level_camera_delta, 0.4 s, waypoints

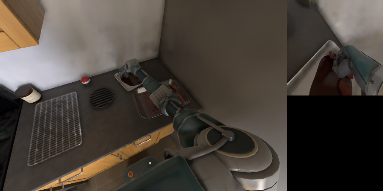R -155 628 630, 3 99 11, -72 -5 69, 0, tips 18 46 105, 18 61 107, 7 44 66, -9 40 59, -21 40 53. Base. Head -25 55. Camera 1551, 0 82 57, 100 0 0

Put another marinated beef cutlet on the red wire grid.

R506450484496506503501t501504498i500496499m500501497r500501497l500501498 B500500500 E500500
